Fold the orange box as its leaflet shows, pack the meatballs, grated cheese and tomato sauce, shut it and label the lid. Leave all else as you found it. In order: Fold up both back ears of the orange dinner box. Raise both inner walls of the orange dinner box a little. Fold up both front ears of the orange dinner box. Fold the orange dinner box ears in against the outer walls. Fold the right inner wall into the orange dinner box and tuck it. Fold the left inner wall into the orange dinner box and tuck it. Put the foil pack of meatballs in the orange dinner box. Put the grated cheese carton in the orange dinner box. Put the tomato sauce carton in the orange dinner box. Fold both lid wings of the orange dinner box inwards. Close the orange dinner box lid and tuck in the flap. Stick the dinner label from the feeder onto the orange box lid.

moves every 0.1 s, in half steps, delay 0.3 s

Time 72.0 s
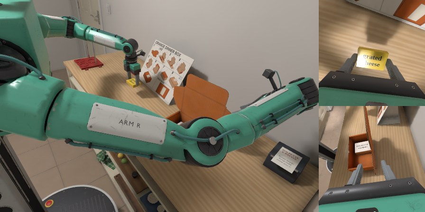C535 R579606390452571552574502567051e523576318 L470639501505600505562500421079e376569525

L561490404500498500500
L561492404
L560494405
L560494405
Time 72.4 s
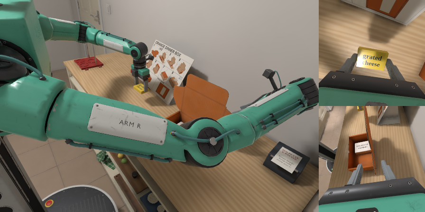C535 R579606390452571552574502567051e523576318 L483637481505600505563500422079e395574522

L560496405499498498500e594514449
L560498405
L560498405
L560500405
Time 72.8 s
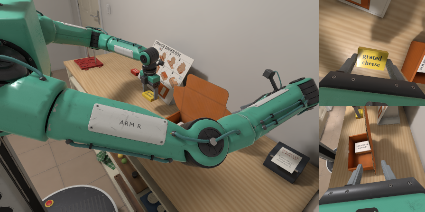C535 R579606390452571552574502567051e523576318 L496636461505600505563501423079e415580513

L560502405500498500500
L560502405e581504420
L561502404e576498418
L560502405
